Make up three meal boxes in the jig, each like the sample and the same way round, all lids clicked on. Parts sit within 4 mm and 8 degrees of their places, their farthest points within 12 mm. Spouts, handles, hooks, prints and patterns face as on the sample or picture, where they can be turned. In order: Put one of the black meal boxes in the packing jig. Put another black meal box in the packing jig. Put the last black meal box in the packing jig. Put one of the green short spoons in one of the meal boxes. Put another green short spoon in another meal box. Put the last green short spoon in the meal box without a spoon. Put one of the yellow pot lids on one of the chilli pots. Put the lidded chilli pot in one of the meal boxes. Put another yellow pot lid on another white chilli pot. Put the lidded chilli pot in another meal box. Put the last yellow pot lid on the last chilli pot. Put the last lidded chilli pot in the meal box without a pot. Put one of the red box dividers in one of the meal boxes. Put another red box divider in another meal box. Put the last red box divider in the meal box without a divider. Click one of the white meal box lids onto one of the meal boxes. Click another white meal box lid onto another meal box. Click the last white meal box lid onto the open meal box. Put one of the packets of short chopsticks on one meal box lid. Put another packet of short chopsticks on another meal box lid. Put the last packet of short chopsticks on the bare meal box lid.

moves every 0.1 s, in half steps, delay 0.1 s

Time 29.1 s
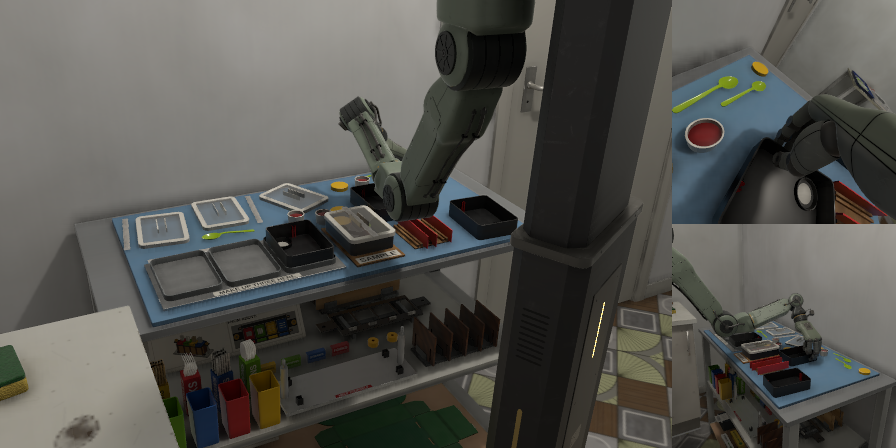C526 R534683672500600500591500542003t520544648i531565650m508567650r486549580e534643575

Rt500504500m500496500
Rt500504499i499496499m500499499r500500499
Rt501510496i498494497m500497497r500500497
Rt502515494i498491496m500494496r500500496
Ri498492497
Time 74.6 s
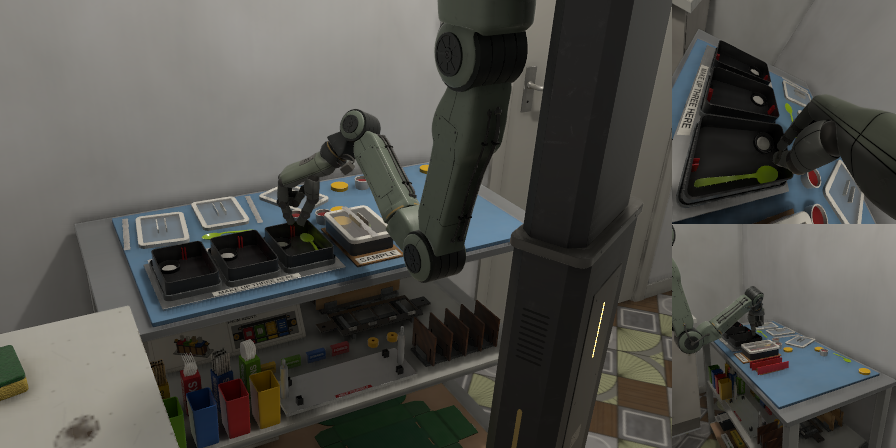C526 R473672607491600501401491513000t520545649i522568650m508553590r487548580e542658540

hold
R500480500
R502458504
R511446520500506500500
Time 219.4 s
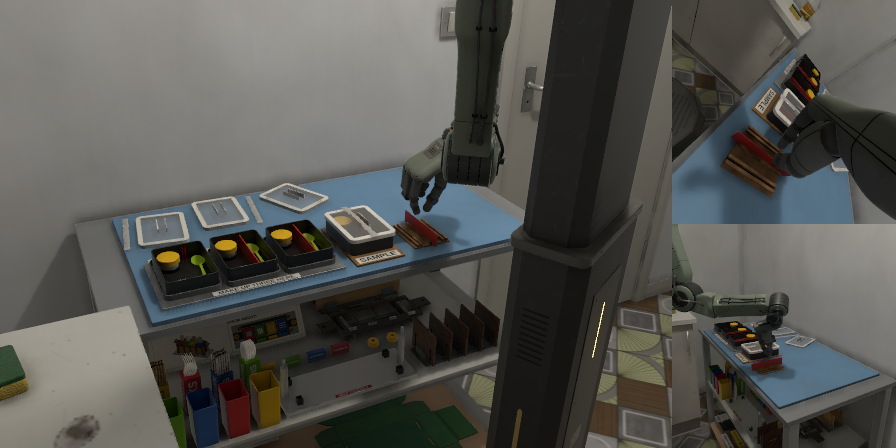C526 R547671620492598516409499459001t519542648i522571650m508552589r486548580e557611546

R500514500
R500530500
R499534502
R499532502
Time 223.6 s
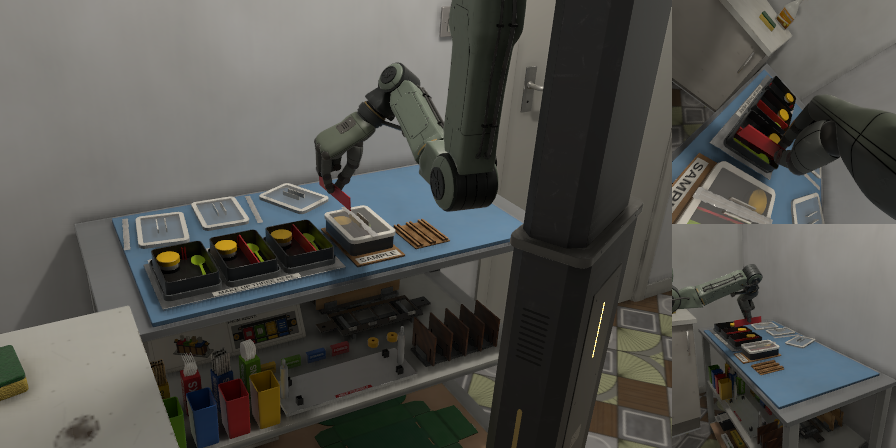C526 R492648598488598518407495463000t519547648i522564650m508554576r486552568e550614525

R406464462500502507500
R406464462500502507500
R405464461500502507500
R404464463500502507500
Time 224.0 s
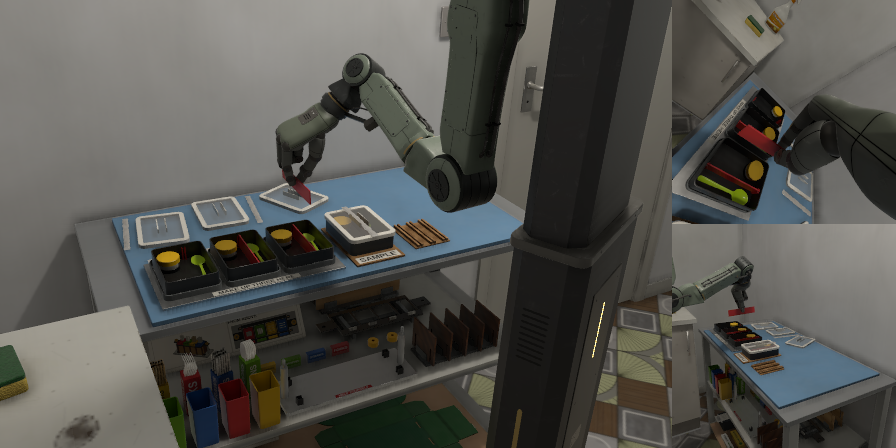C526 R471640590485597519407492464000t519547648i522564650m508554576r486552568e549614526

R404464463500502507500
R405464461499502506500
R405464461499502506500
R405464461501502505500
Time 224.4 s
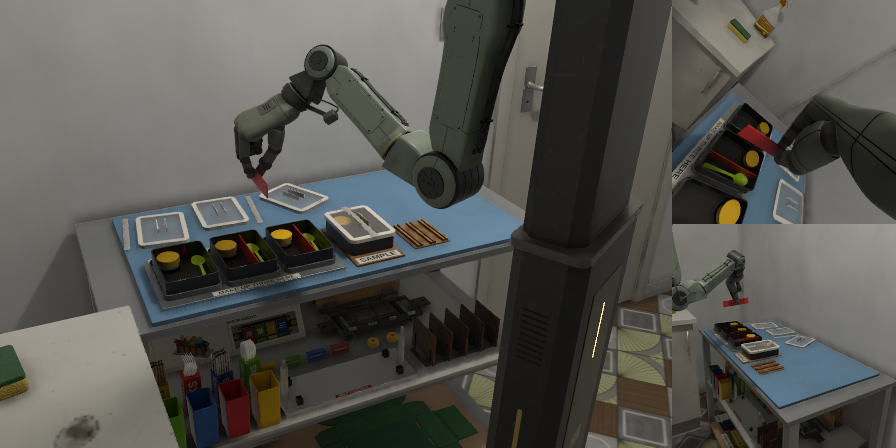C526 R450632582482597519407489466000t519547648i522564650m508554576r486552568e543613530

R404464463501502505500
R408466463501502505500
R413468466500502507500
R433474472
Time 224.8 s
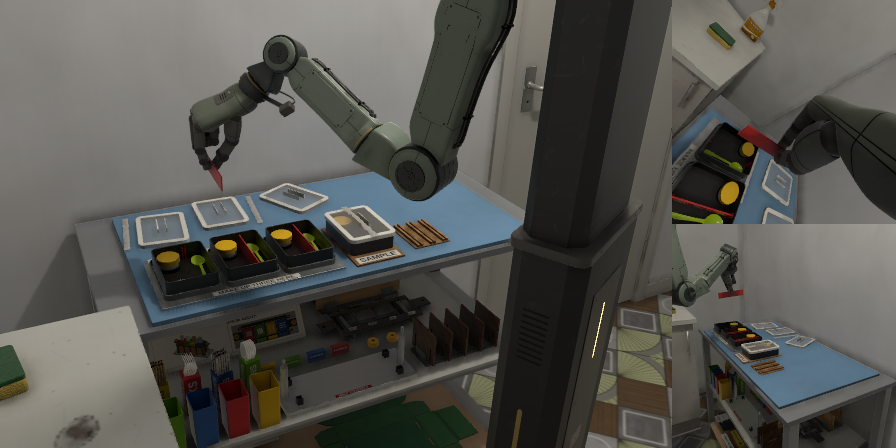C526 R430624573480596520406487468000t519547648i522564650m508554576r486552568e532611535

R454482480
R476490490
R492496498499502502500
hold
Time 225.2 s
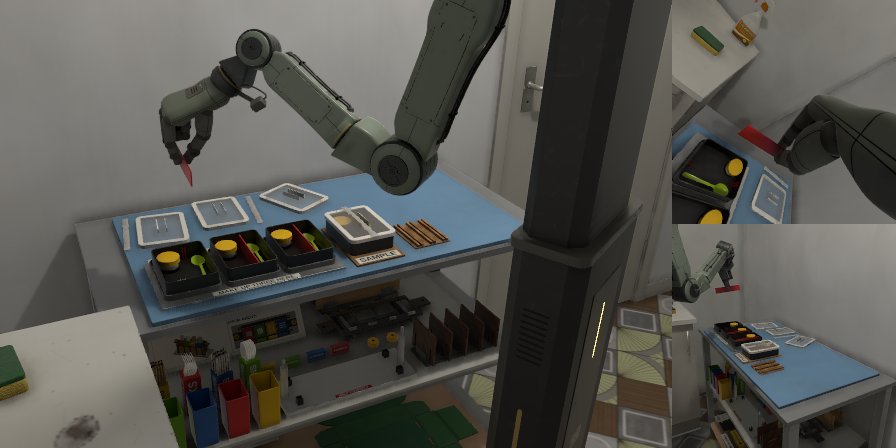C526 R419620569478595521406486468000t519547648i522564650m508554576r486552568e525610536

hold
R500502500
R500506500e500508500
R500516500e500518500
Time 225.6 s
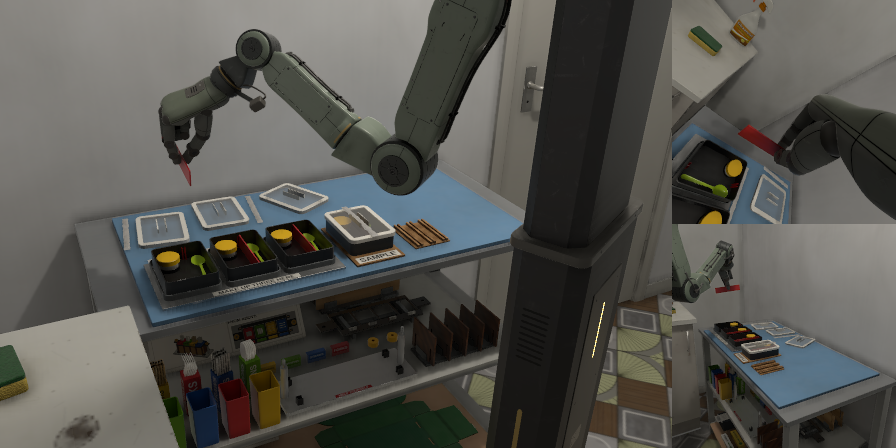C526 R419620569478595520406485469000t519547648i522564650m508554576r486552568e525610536

R500526500e500528500
R500538500e500536500
R500546500e503542499
R500550500e504544498
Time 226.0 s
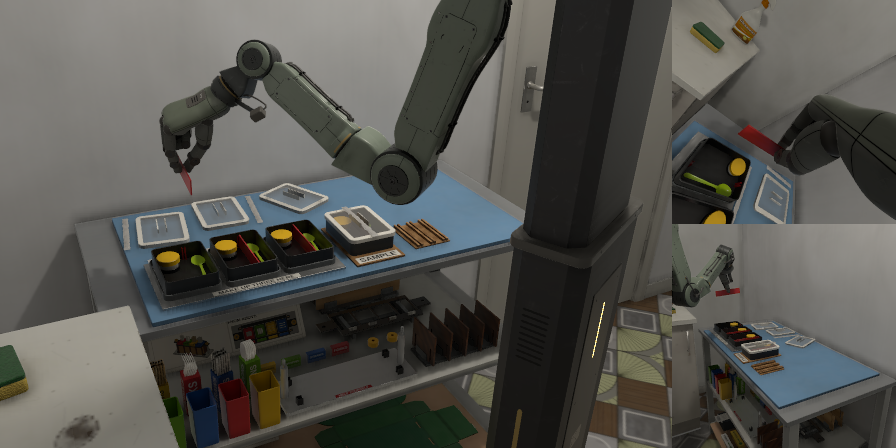C526 R419628569478595520406485469000t519547648i522564650m508554576r486552568e526618536

R500548500e504542498
R500544500e503540499
R500538500e500540500
R500538500e500540500
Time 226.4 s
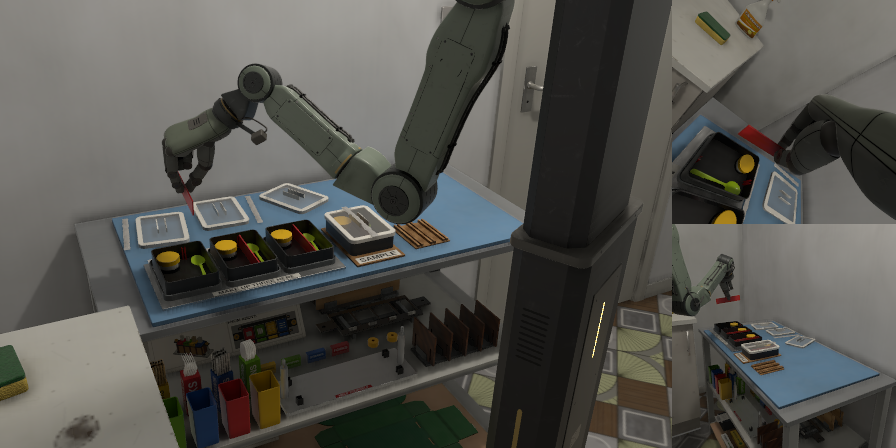C526 R419638569478595520406485469000t519547648i522564650m508554576r486552568e526627536

R500540500e500540500
R500538500e500540500
R502538501e500540500
R500540500e500540500
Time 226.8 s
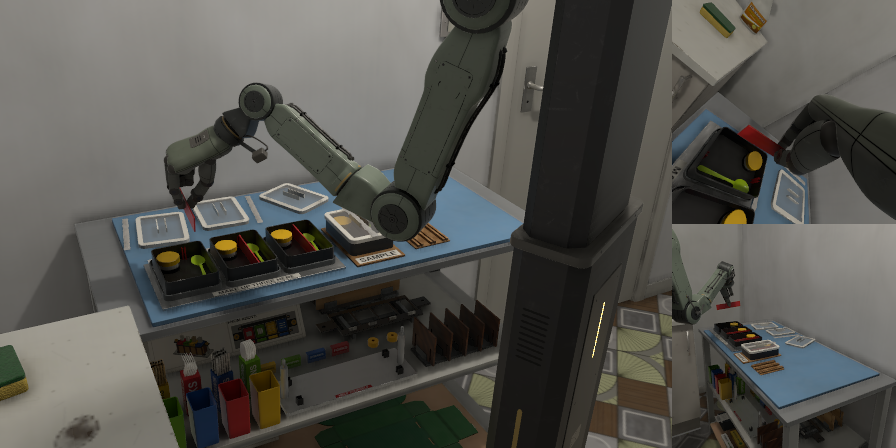C526 R419646569478595520406485469000t519547648i522564650m508554576r486552568e526634536

R500540500e500540500
R500538500e500540500
R500536500t502508498e500540500
R500538500e500540500
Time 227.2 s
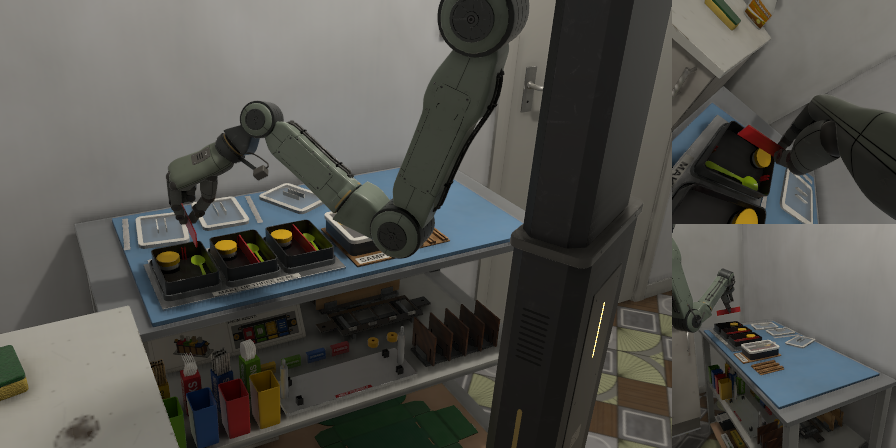C526 R419654569478595520406485469000t519547648i522564650m508554576r486552568e526642536

R500538500e500540500
R500540500e500540500
R500536500e500540500
R500528500e496538502
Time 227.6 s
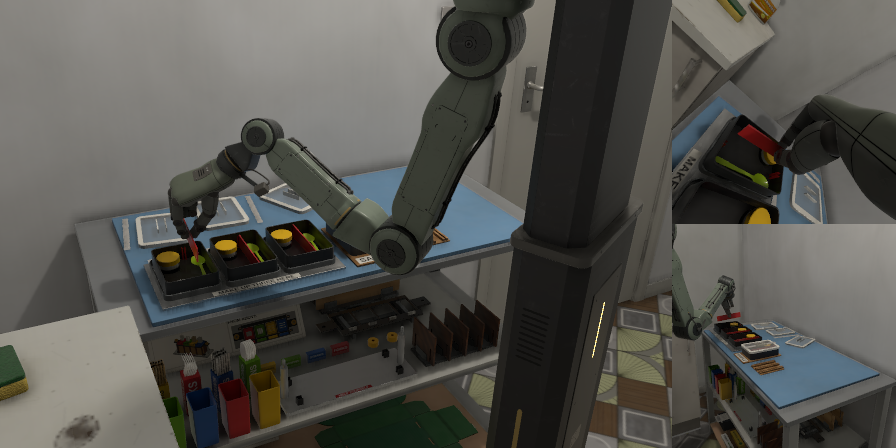C526 R419664569478595520406485469000t520547648i522564650m508554576r486552568e526653536

R500516500e496526502
hold
hold
hold
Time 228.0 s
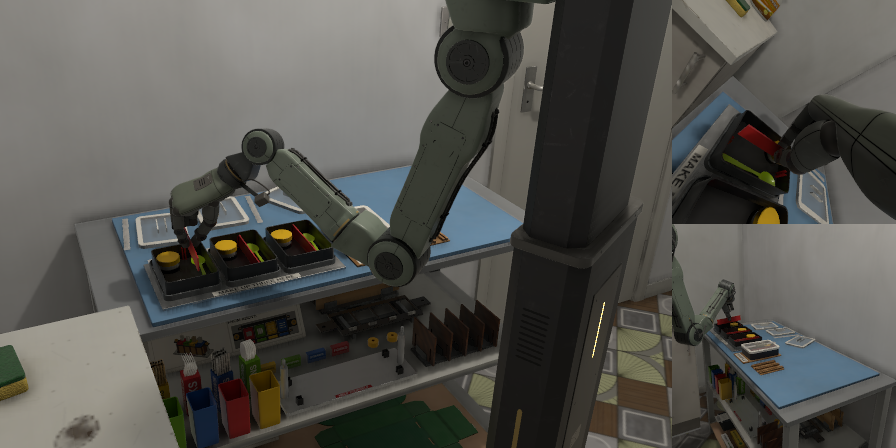C526 R419667569478595520406485469000t520547648i522564650m508554576r486552568e525657536

hold
hold
R500506500502496501500
R500512500503494499500
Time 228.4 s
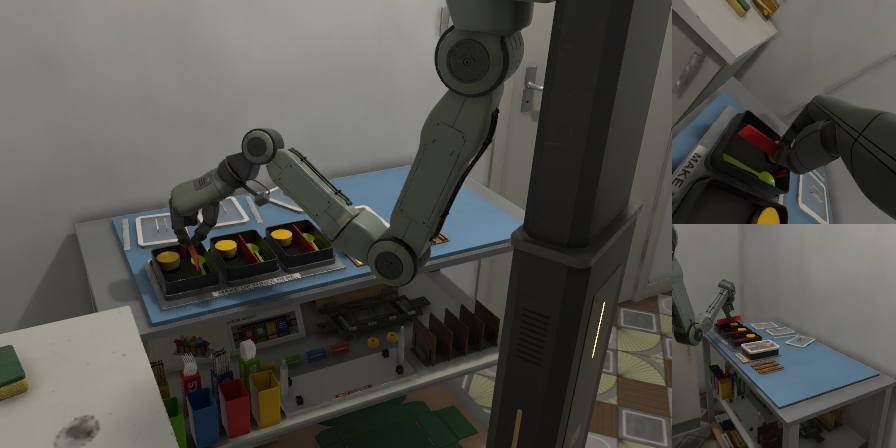C526 R419667569478595521406485468000t520547648i522564650m508554576r486552568e525657536

R500516500
R500516500
R502516497
R502514497
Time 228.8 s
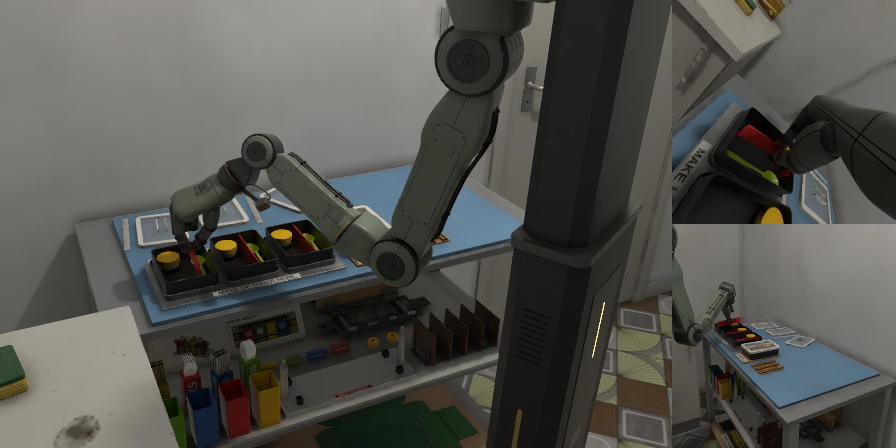C526 R419670569478595521407486466000t520547648i522564650m508554576r486552568e526657536

R501514498494500499500
R499512502489500496500
R498514503487500495500
R499518506490500494500
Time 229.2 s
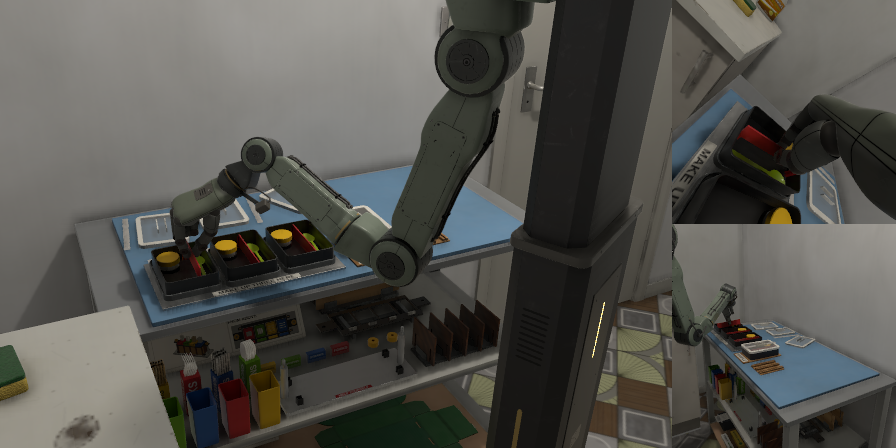C526 R419673569480597516407486467000t519547648i522564650m508554576r486552568e526657536

R501510503493500496500
R500502500
hold
hold
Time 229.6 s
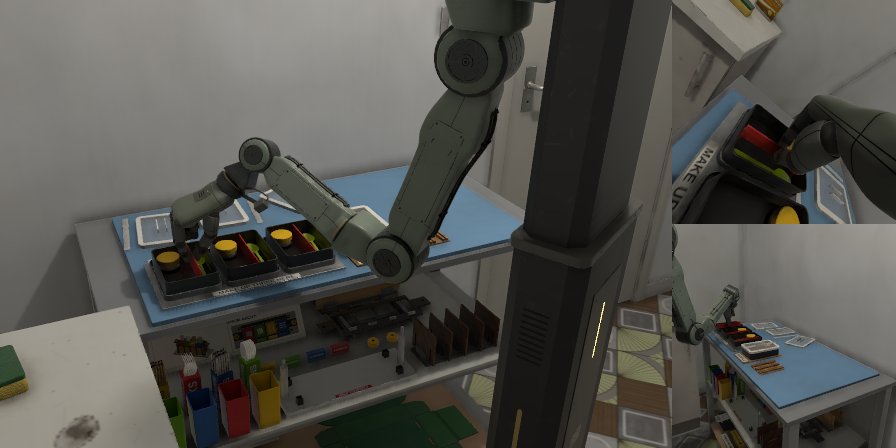C526 R419675569482598511406486468000t520547648i522564650m508554576r486552568e525656538

R500510500
R500520500
R500524500
R500520500
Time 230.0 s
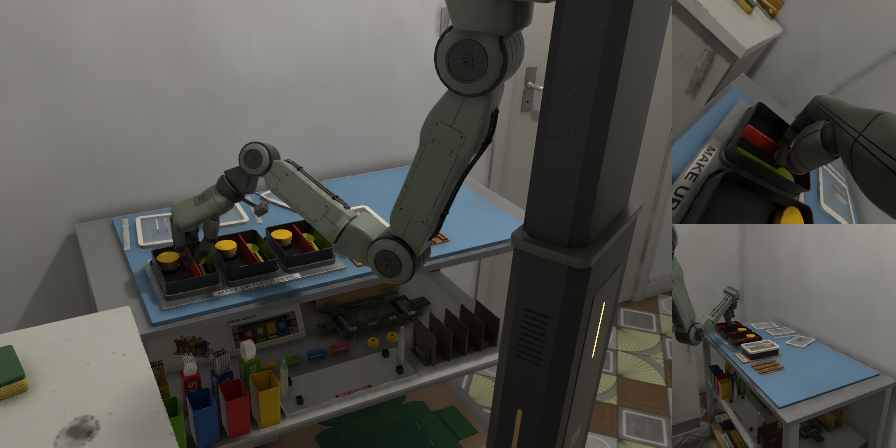C526 R419678569482598512406487468000t520547648i522564650m508554576r486552568e525657537

R500512500
hold
hold
R497500501504500489500t502505498i501494498
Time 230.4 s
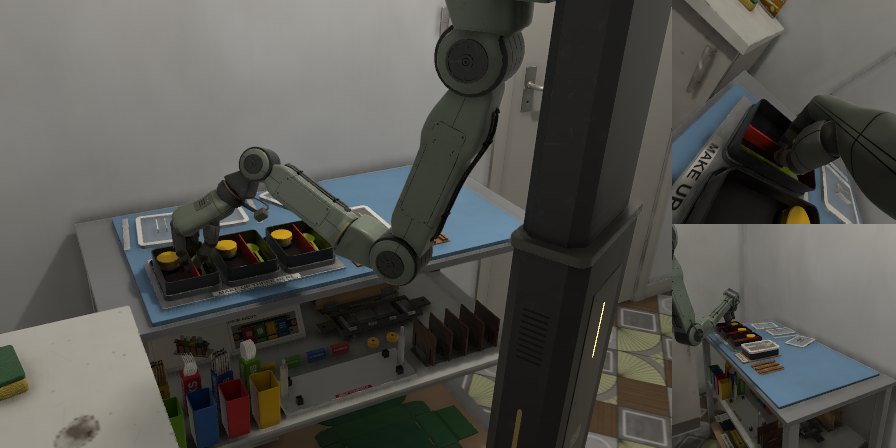C526 R419680569482598512406486468000t520547648i522564650m508554576r486552568e526657537

R494498499507502481500t500502499i500498499
R494498499504504486500t500499500i500500499
R498496499501502494500i500501500
R500484500t500499500i500501500
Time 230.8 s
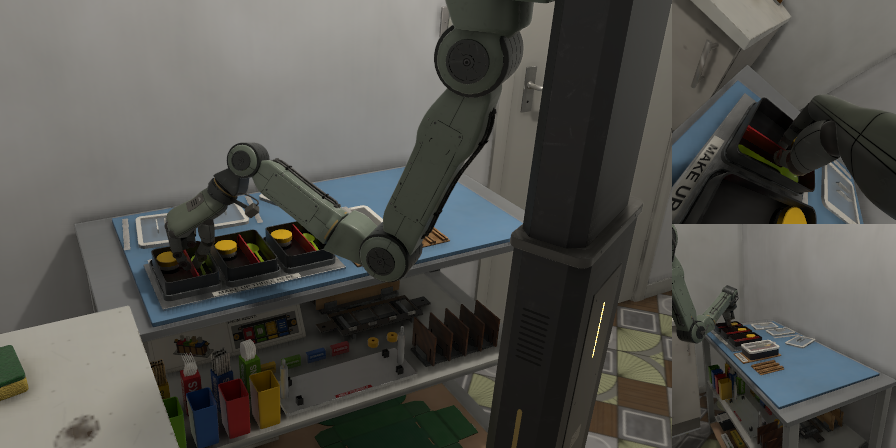C526 R418680569492599515405497469000t519546648i522565650m508554576r486552568e522655538

R502474501t500499500i500501500
R500470500t500497500i499503500
R500474500
R500484500m500500502r500499502
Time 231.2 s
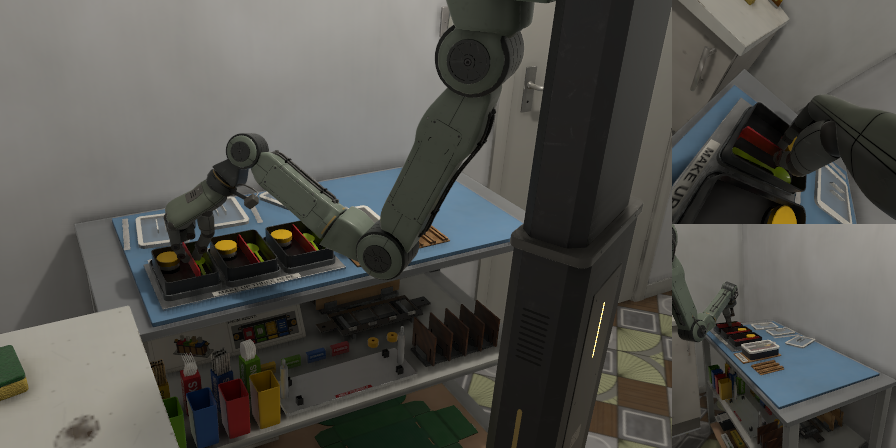C526 R418675569492599515405497469000t519544648i522568650m508554576r486552568e520655539

Ri500502500m500498505r500497507
Rt501499500m500498509r500497508
Rm500499505r500498508
R500496500m500498505r500499505
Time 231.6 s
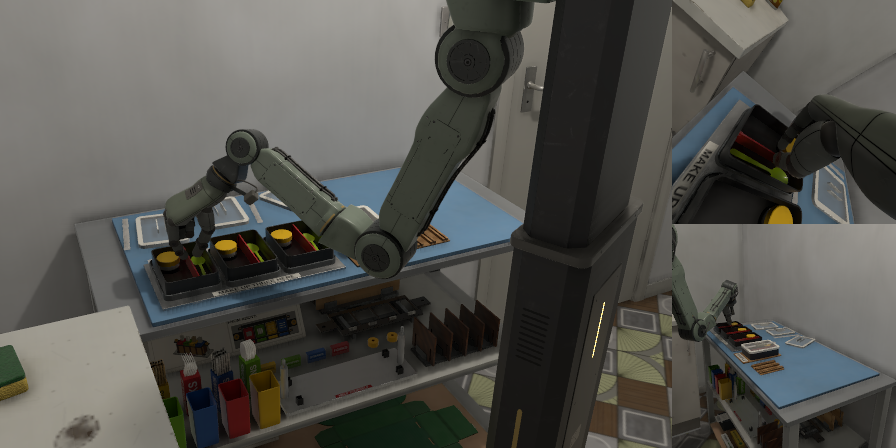C526 R418674569492599515405497469000t520543648i522570650m508552583r486549576e519654539

R500480500m500499504r500500503
R501460503500502500500m500499504r500500502
R507446516500510500500m500500503
R513446529498520499500t499496500i499503500m500501502
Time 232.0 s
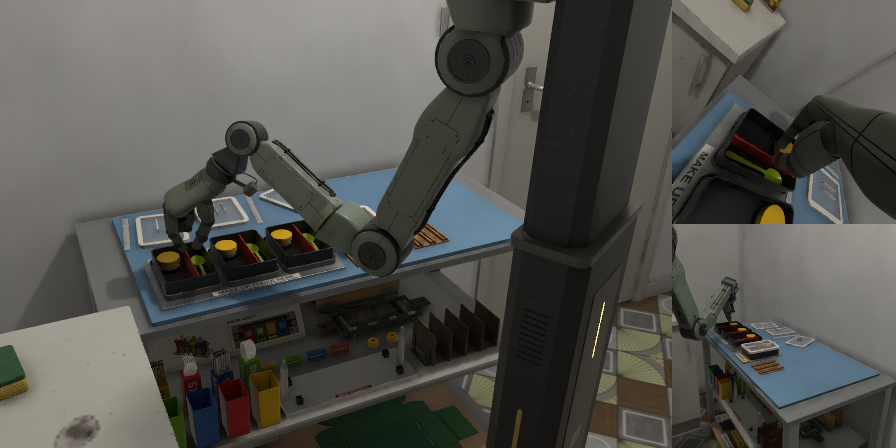C526 R419668570492599515405497470000t520542648i522570650m508551587r486549579e517654540

R518468541498530499500t500493500i499507500
R522490550498536499500t500490500i499510500m500501501
R525502552498536499500t500491500i499509500
R525504552498536499500
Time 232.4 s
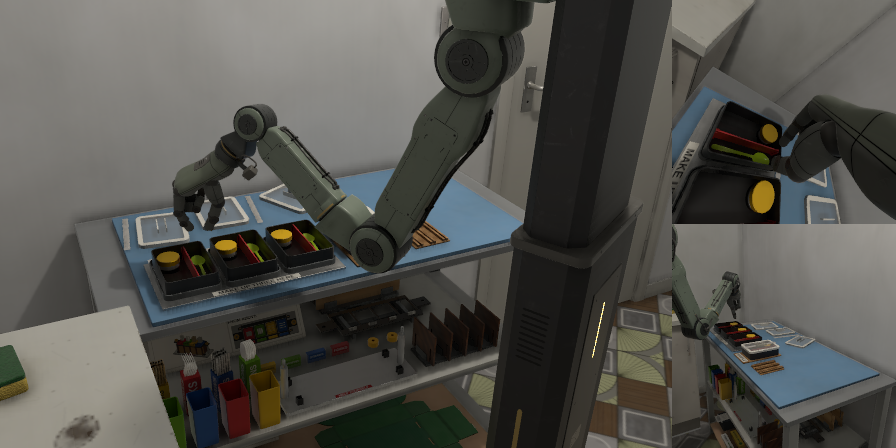C526 R423662579496599515400497493011t520535648i521578650m508552589r486548580e517653542

R524504551498538499500
R523504553498538499500
R523504553498536499500t500499501
R524504551498536499500
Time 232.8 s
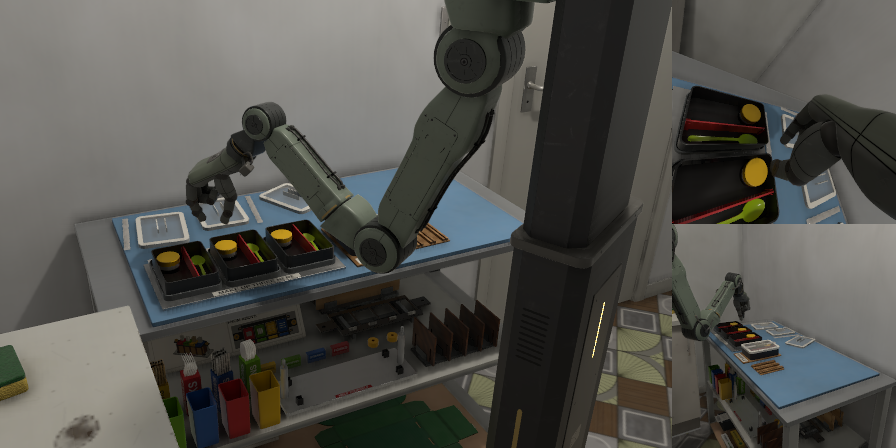C526 R429663591500599513402498522017t519530648i520582650m508552589r486548580e519654543

R525504552500536500500
R524504551499536502500
R524504551499538502500
R524502554498538499500
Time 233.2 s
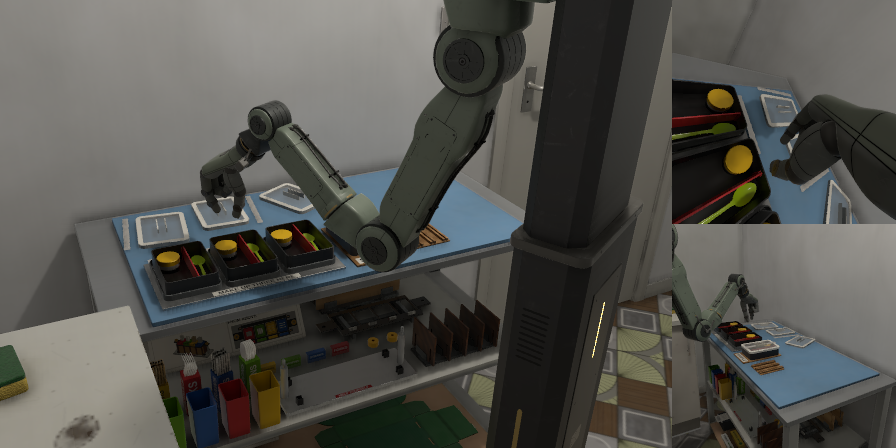C526 R435664604503599510414497552018t519530649i520582650m508552589r486548580e520654544

R524502551498536499500
R524504551500536500500
R525504552499536502500
R525502552499536502500
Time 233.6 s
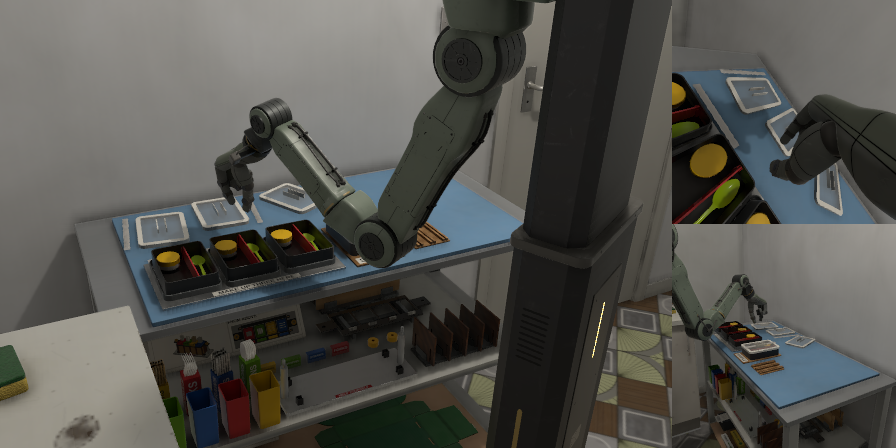C526 R440665615505600507432498573018t519530649i520582650m508552589r486548580e519653547

R525504552500538500500
R523504553500538500500
R523504553499536502500
R525504552499536502500
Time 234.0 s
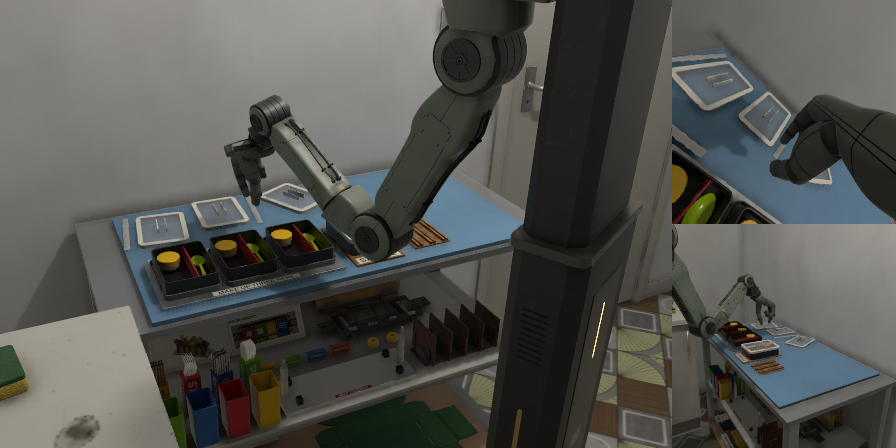C526 R445665625506600505453499588018t519530649i520582650m508552589r486548580e518651550

R525502552499538502500
R524502551501536503500
R525504552502536501500
R525504552500536500500
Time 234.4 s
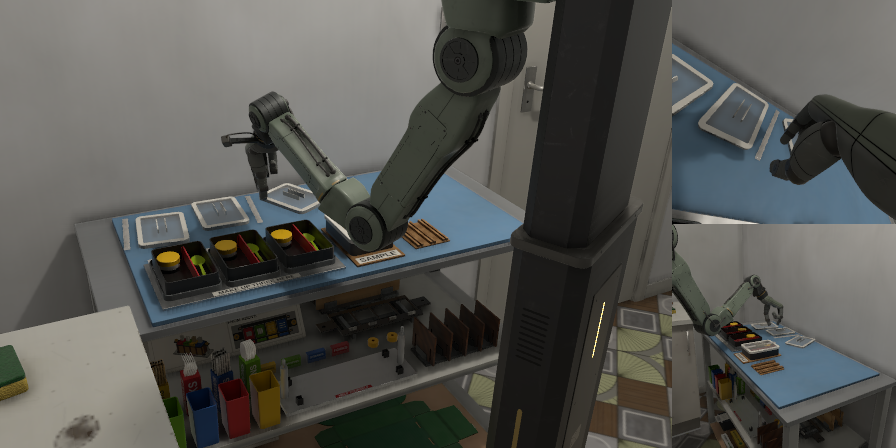C526 R451666637505600502479499598018t519530649i520582650m508552589r486548580e515649555

R524504551499536502500
R525502552501538503500
R525502552502538501500
R524504551502536501500
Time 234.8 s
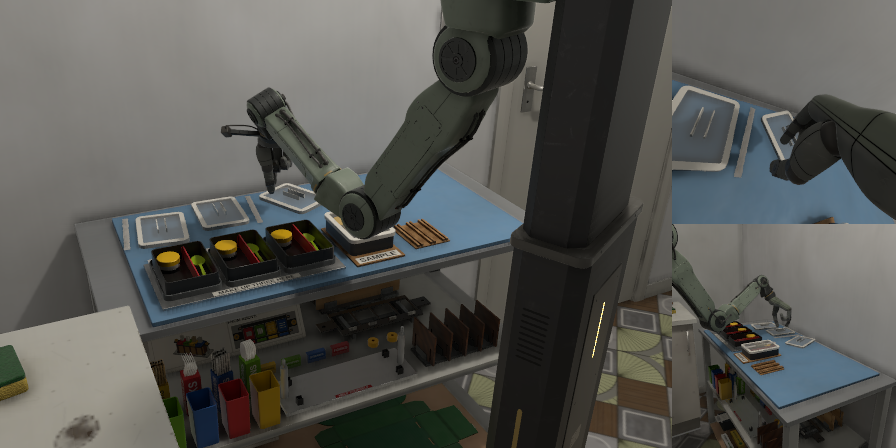C526 R456667648504600500508500600018t519530649i520582650m508552589r486548580e512645561

R524504551501536503500
R525504552501536503500
R525502552502536501500
R526504550502536501500
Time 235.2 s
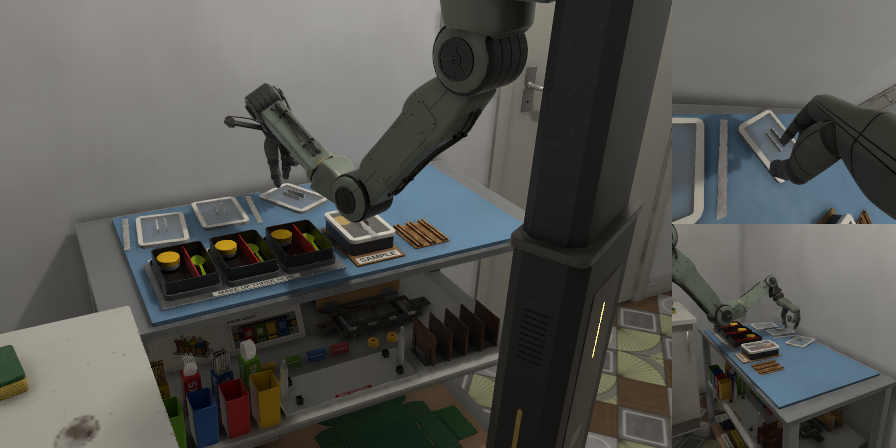C526 R462668660502600499535500594018t519530649i520582650m508552589r486548580e509640569

R525508549501536503500
R523514548501534503500
R517522535502526501500
R511528520502516501500
